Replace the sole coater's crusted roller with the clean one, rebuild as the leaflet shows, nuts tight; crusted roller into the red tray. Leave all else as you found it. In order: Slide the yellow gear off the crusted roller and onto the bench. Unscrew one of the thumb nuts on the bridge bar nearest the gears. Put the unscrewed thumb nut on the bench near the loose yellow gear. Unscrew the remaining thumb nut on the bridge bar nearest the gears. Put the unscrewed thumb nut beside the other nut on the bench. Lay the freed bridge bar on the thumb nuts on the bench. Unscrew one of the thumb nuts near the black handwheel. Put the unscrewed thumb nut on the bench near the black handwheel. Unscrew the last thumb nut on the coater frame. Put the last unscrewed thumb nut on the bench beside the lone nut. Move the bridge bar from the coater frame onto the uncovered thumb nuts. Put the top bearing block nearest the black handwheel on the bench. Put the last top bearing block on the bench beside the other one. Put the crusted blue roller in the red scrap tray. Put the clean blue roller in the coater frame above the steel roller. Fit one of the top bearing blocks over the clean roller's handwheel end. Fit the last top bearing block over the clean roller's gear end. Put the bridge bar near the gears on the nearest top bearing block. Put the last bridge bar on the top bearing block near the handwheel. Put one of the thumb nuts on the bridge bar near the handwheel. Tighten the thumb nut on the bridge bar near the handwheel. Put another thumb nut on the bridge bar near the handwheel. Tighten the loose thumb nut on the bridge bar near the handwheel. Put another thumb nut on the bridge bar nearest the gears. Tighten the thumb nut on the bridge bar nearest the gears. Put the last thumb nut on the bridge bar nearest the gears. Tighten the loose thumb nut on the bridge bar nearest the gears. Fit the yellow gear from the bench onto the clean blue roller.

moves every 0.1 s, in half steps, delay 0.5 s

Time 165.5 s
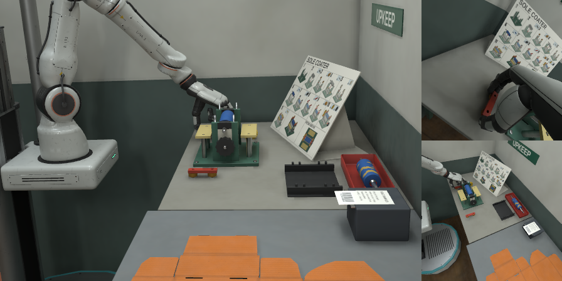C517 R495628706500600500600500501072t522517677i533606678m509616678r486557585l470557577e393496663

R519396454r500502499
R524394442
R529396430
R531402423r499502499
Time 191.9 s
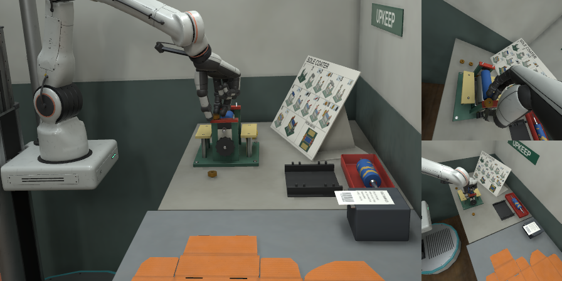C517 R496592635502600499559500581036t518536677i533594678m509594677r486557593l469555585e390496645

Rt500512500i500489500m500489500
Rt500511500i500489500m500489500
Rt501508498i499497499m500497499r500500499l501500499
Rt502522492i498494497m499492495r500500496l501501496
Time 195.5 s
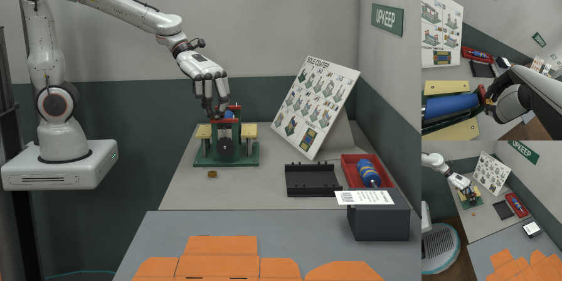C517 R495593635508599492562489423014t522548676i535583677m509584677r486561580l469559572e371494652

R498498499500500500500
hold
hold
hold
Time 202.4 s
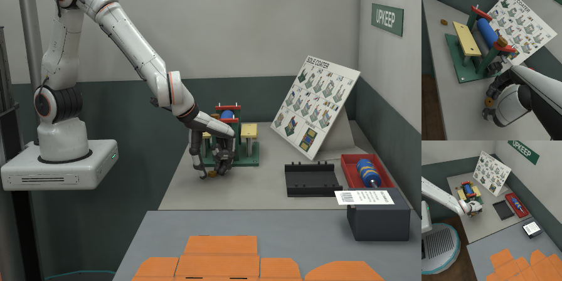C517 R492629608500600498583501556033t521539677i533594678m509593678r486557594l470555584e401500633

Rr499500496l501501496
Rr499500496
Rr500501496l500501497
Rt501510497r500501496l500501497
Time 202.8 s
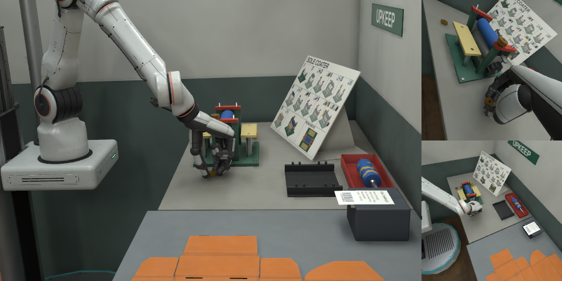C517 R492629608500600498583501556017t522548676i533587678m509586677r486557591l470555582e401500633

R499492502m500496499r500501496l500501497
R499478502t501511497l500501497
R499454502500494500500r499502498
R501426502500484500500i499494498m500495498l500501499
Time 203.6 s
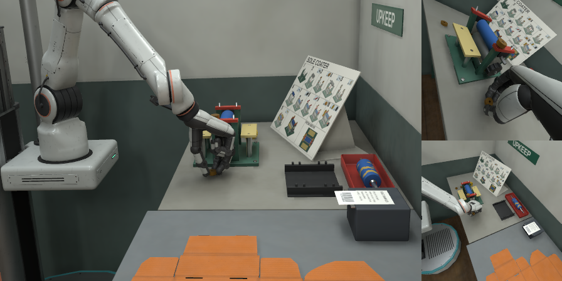C517 R492627608500600498583501556017t521548676i533587678m509586678r486558582l469558574e400500634

R513382517503468503500
R514380521501468504500
R517382526501468504500
R523386531503468503500
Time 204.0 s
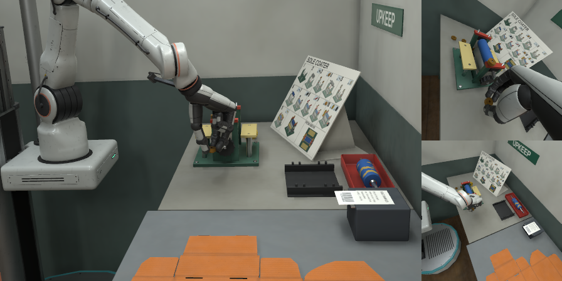C517 R492608609501600498572501569016t521548676i534587678m509585677r486560580l469559573e396498637

R529392538502468501500
R536400550502470501500
R541438559501468502500
R546506564501468502500
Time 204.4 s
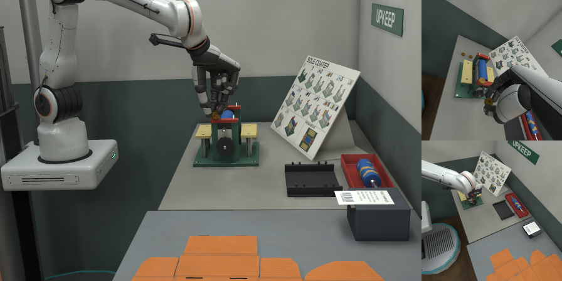C517 R495582612501600498554501584016t521548676i534586678m509585677r486561580l469559573e395498639

R540564556502468501500
R526600536502468501500
R510608516502470499500
R503602505502474499500
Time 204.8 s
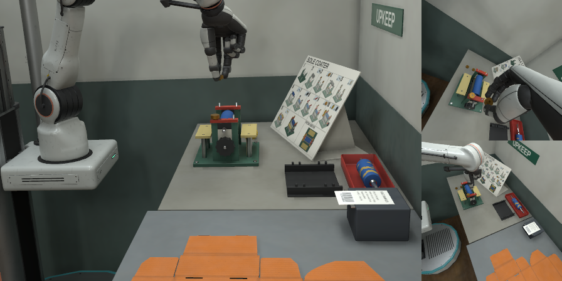C517 R501558621502600499533501594016t521548676i534586678m509585677r486561580l469559573e403500637

R501576502502480499500
R498550501500488500500
R498526501
R498508501
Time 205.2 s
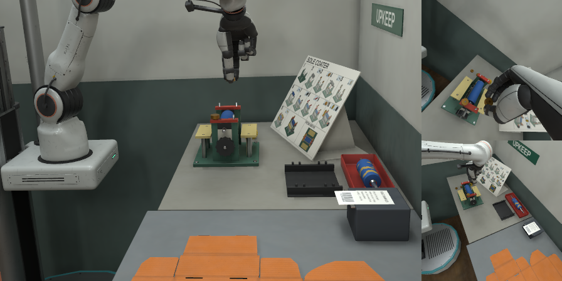C517 R509568632501600499509501600016t521548676i534586678m509585677r486561580l469559573e415505637

hold
hold
R499502498504500499500
R499506496508500498500t502513496
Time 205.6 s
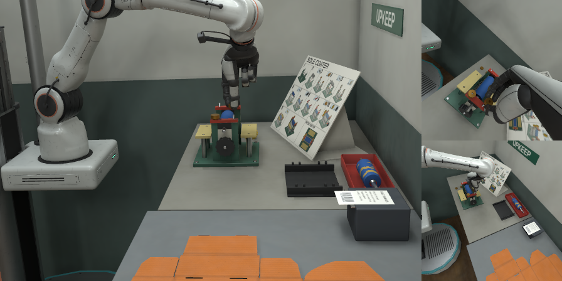C517 R510586633500600499493501600016t521548676i534586678m509585677r486561580l469559573e421509636

R499512496506500500500
R498514499
R498512501
R498508501500504500500
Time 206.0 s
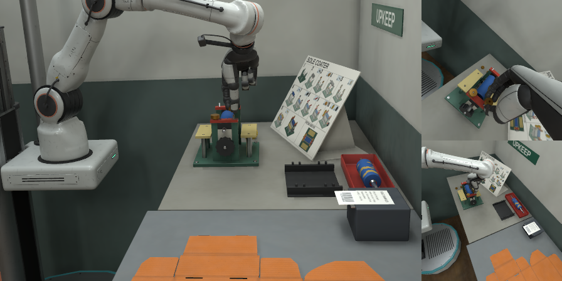C517 R510588633501600499493501600016t521548676i534586678m509585677r486561580l469559573e421509636

R498504501500526500500
R498500499500548500500
R498496499500558500500
R498496501500562500500t502510498i498494498m500496499
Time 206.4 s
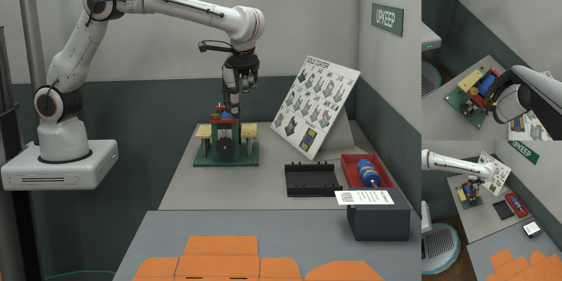C517 R510590633500600503493497600016t522549676i534586678m509585677r486561580l469559573e422510634

R498496501499562498500t500503499i499498499m500499499
R498496501499558498500t500499500i500501500m500501500
R498496501499538498500i500501500m500502500
Rt500499500i500502500m500502500
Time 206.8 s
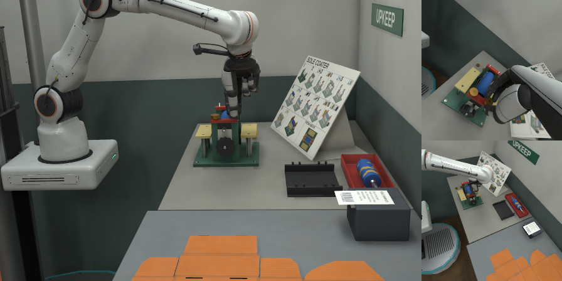C517 R510592633500600503511497599016t522549676i534586678m509585677r486561580l469559573e418507635

Rt500499500i500502500m500503500
Rt500495500i500506500m500506500r500499502l500499502
Rt500493500m500506501r500498506l500499504
Rr500498505l500498504
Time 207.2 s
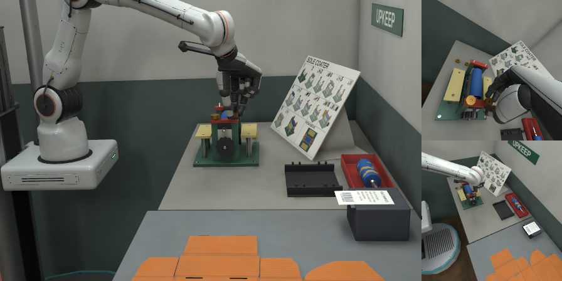C517 R510592633499600503554498584018t522547676i534587678m509586677r486561580l469559573e406501639

R497500505t500497500r500498509l502496505
R493500527496500499500m500501500l502497505
R490500548493500498500r500499506l501499504
R502498553r500500503l500500503
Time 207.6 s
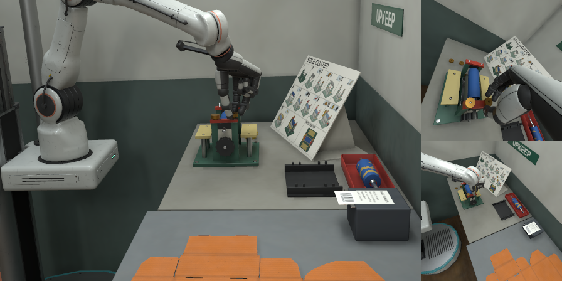C517 R510592633500600503559497581024t522544676i534591678m509590677r486560580l469559573e404500640

R518498543r500500502l500500502
R535498522t499506499l500500502
R544498501t497507499r500500501l501501502
R539498477t493506499
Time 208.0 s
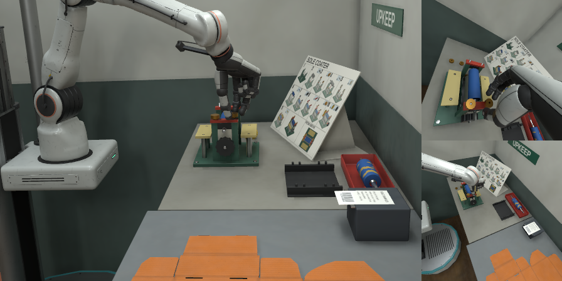C517 R510592635501600502559498581034t521539676i534594678m509594678r486557590l470555580e402499641

R526498458t489503500
R499500451t492497500l500500501
R478500456t494493501
R463500477t498490502
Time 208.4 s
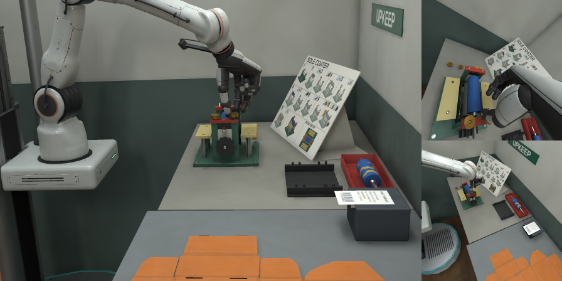C517 R513592644501600500559500581038t527535677i534594678m509594678r486557593l470555583e402499644

R456502499498500501500t501491502
R460500521t505492502
R473500536t507497501
R494500541t508501500
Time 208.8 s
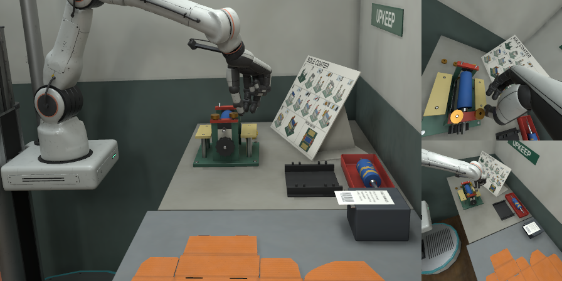C517 R518592638501600500559499581025t519548675i534594678m509594678r486557594l470556584e408501641

R517500539t507505500
R535500524t504508499
R544498503t500510499
R537498477t495509498
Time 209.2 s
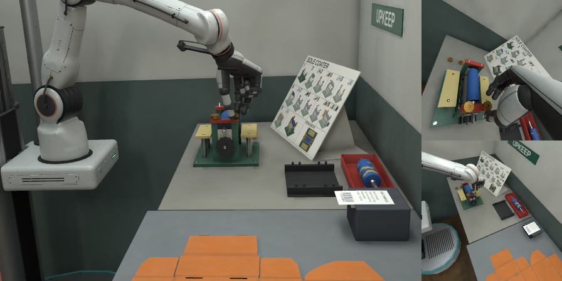C517 R511592636502600499559499581038t514535677i534594678m509594678r486557594l470555585e402499642

R526498458
R503498451t488499500
R478500456t491492501
R460500476t494488502
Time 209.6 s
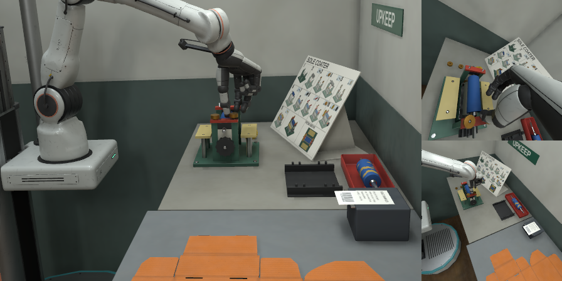C517 R513592644501600499559500581040t528533678i534594678m509594678r486557594l470555585e402499644

R454502498t499487503
R460502521t504489503
R474502534t507494502
R497500542t508499501
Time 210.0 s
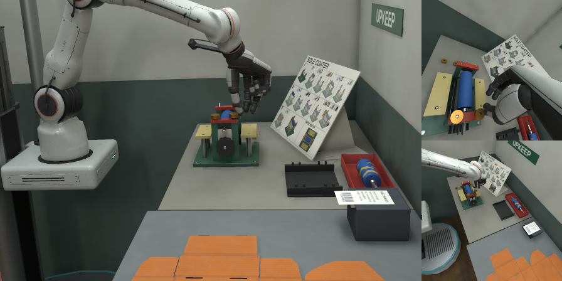C517 R518592638501600499559500581022t523551674i534594678m509594678r486557594l470555585e408501641

R517500539t507504500
R533500524t504508499
R542498501t500511498
R537498477t495511498
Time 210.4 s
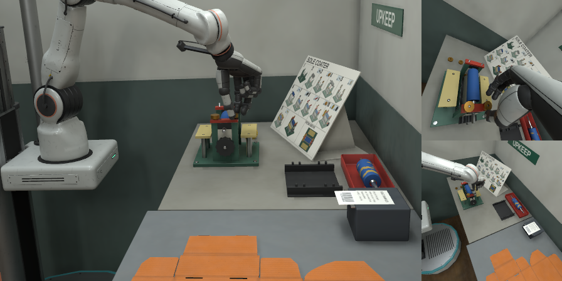C517 R511592636502600499559499581038t514535677i534594678m509594678r486557594l470555585e401499642

R528498459t490509498
R505496449t487501500
R480500456t489494501
R462500473t492487503
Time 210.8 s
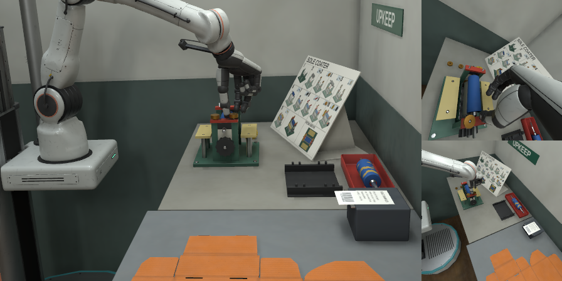C517 R513593644501600499559500581043t528530678i534594678m509594678r486557594l470555585e403499644

R455500494t498485503
R464502495t503486503
R477504490t507492502
R489500489t505498501
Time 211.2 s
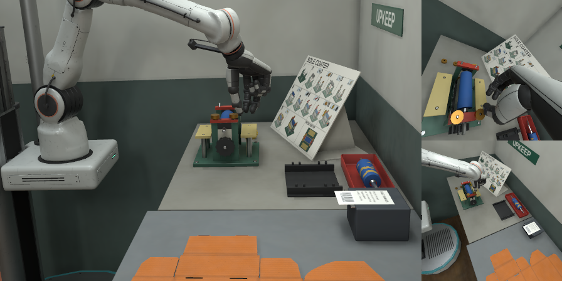C517 R518592638501600500559500581021t524552673i534594678m509594678r486557594l470555585e408501641

Rt504503500
hold
Rt501503499
R499500504
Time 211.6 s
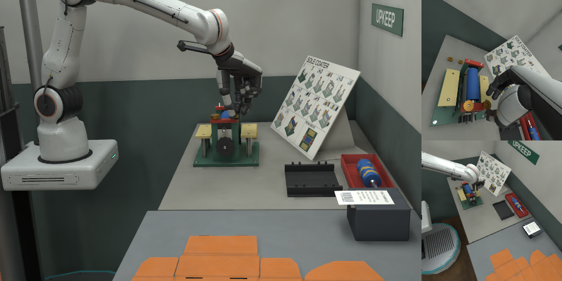C517 R511592634502600499559499581036t515537676i534594678m509594678r486557594l470555585e402499641

R496500524t500501500
R494498545
R505496550500500500500
R520496542
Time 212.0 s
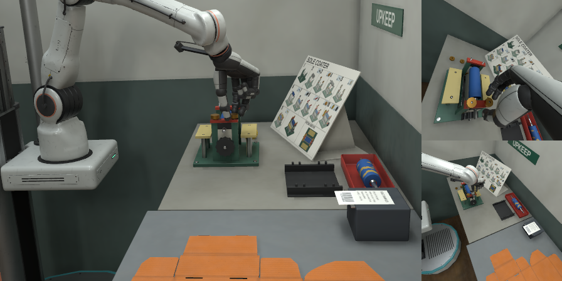C517 R509592633502600499559500581036t521537677i534594678m509594678r486557594l470555585e402499641

R535500522t499506499
R544498501
R539498475t494506498
R527498455t489502499
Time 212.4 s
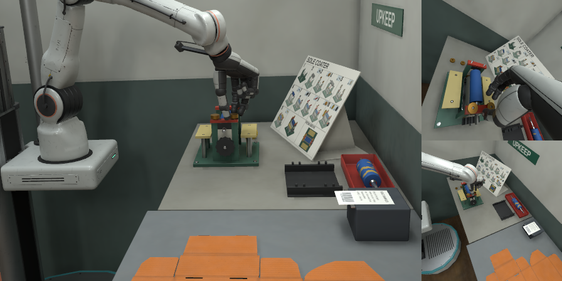C517 R509593638501600499559500581037t521536677i534594678m509594678r486557594l470555585e400498643

R503500443t492498500
R482500443t493492501
R458500466t498492501
R444500492t502496501
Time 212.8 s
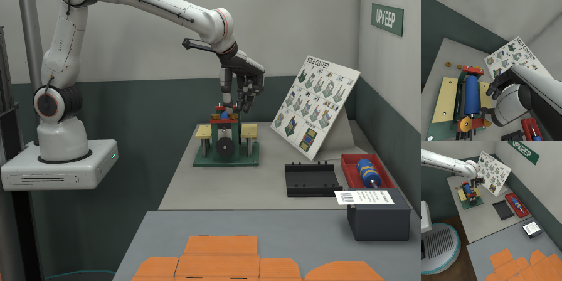C517 R515592644500600499559500581033t529539677i534594678m509594678r486557594l470555585e405500643

R460500505t503498501
Rt503500501
hold
hold
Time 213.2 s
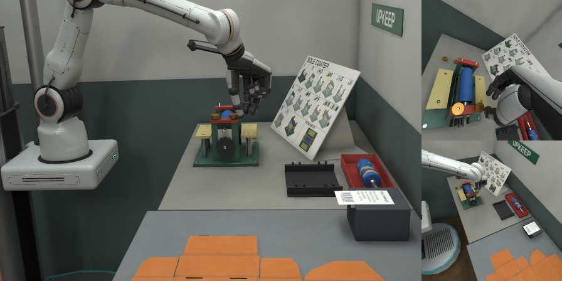C517 R517592634501600500559500581030t518543676i534594678m509594678r486557594l470555585e408501640

R498498499501494502500
R498500499501490502500t500504500i500497500m500497500
Rt500509500i500491500m500492500
Rt500513500i500488500m500488500
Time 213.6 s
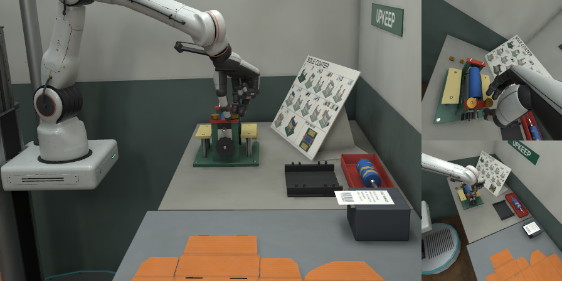C517 R510593633502600499559499581035t520538677i534594678m509594678r486557594l470555585e402499641

Rt500502500i499498500m500499500
Rt501510497i499497499m500497498r500500498l500500498
Rt503524491i498491496m499490495r500500496l501500496
Rt504536485i497483493m499483492r500500496
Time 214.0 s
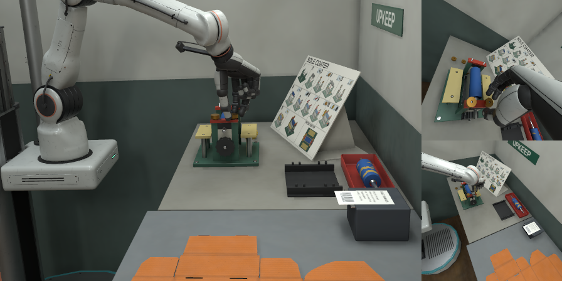C517 R510593633501600500556500583033t521540677i534594678m509594678r486557594l470555585e404500641

Rt503531488i498486495m499486494r500500496l501501496
R499496502500504500500t503533486i497485494m499485493r500500496l501501496
R499496502499530498500r500500496
R499496502499560498500r500501496l500501497
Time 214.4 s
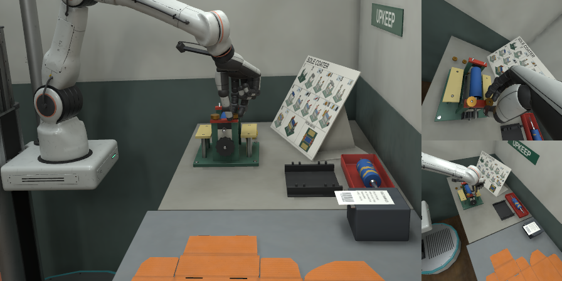C517 R510593633500600500555500583020t521546677i533587678m509588678r486557594l470555584e404500640

R499494502499572498500m500487494r500501496l500501497
R501494502499572498500
R501494502499562498500t506532487r499501496l500501497
R502494501497554497500
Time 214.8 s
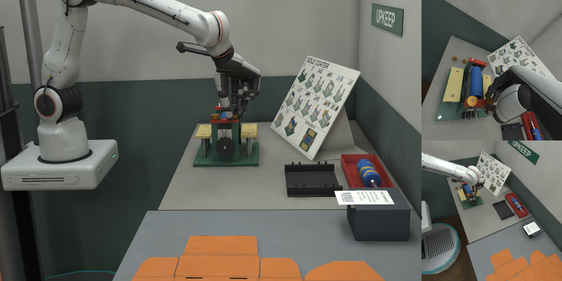C517 R509593633500600500556500583014t521549676i534585677m508586677r486557588l470556579e404500640

R502494501497550497500
R502494499498546499500t513533487m500485493r500502498l500501499
R503494497498544499500t517535487i497486496m499482493
R503494495499542498500
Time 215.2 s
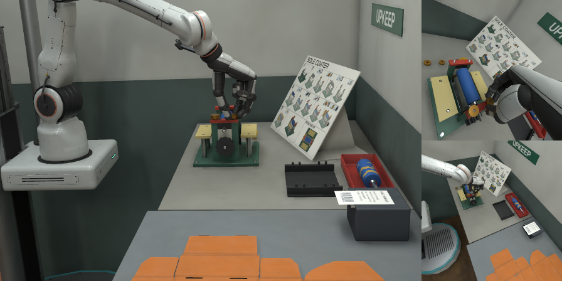C517 R509593633499600500588500547014t519550676i533585677m508585677r487558583l470558575e391496646

R503494495499542498500
R501496498498540499500
R501496498498540499500t513535486i497484494m500484493r499501499
R501496496498540499500
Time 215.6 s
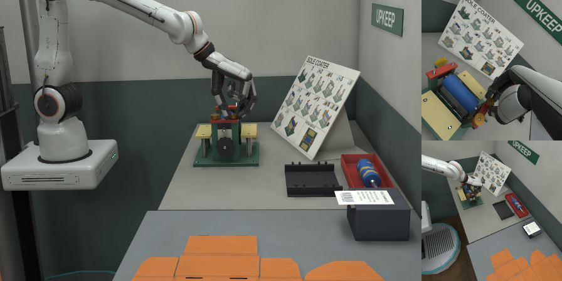C517 R509593634500600500599500511013t510550674i534583676m509587677r486559580l469559573e383494650

R501496496498542501500
R501496498498546501500
R501496498498550501500
R499496498498556501500
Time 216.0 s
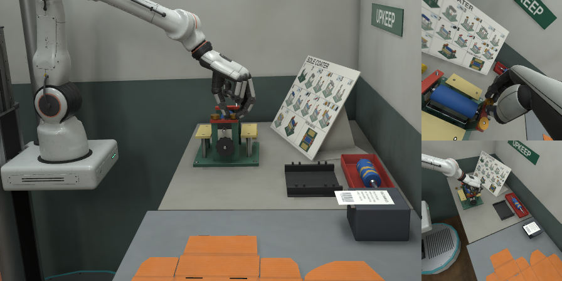C517 R509593634500600500598500481013t517549676i534584678m508585677r486560580l469559572e380494652

R499496498498564501500t512536486r500501500
R499498498496572501500
R499498498496576501500
R501498498498576501500t512536485i496483493m499485493
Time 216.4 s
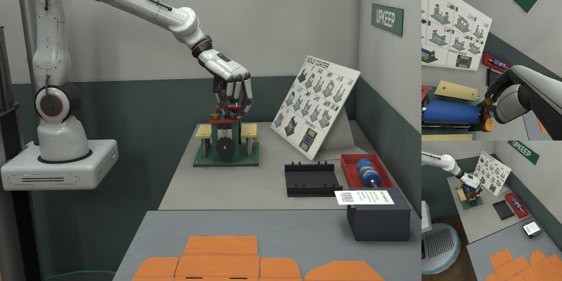C517 R509593634500600501588500452013t517549676i535584678m509585677r485561579l469559572e381494652

R501498498501576502500
R501496496501576502500
R501496496499574502500
R499496496499566502500
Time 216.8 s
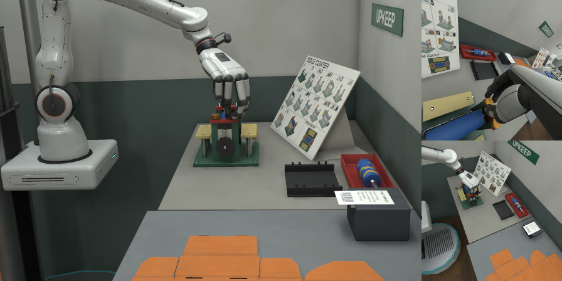C517 R509593634501600500556500417013t519549676i535584678m509584677r486561579l469559572e388495653

R499496496501536502500
hold
R497496495
hold
